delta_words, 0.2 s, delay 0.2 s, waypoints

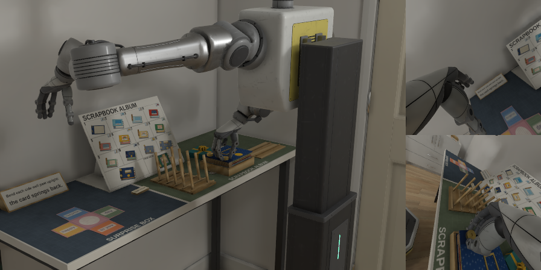R 93 694 2021, 0 100 1, -95 1 -30, 17, tips 16 35 133, 26 69 135, 7 68 134, -11 44 69. L -436 428 1607, 0 100 0, 79 0 -62, 104, tips 9 10 133, 25 -112 135, 6 -113 135, -11 -113 131. Base. Camera 766, 0 29 96, 100 0 0

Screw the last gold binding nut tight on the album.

R left 1 down 4 near 1 cw 16 close 16t502520493i498491497m499491497r500500497 L away 1 tipaway 0 B501500500
